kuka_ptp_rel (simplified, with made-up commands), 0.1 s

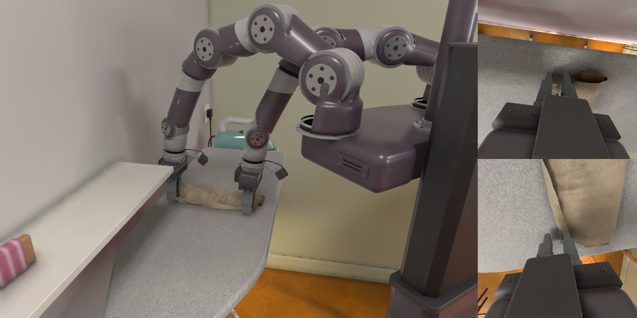R joints -61 73 4 76 -4 21 18, 305 234 906, 6 6 -100, 72 -70 0, 23. L joints 26 57 37 58 -5 23 25, 481 401 907, 7 7 -99, 72 -70 0, 21. Torso joints 887. Base. Camera -446 689 1410, 81 -46 -37, -49 -87 0

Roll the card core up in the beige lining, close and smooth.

R: PTP_REL {A1 0.02, A2 0.16, A3 -0.10, A4 -0.26, A5 0.10, A6 0.36, A7 -0.11}
R: GRIP(30.8)
L: GRIP(29.9)
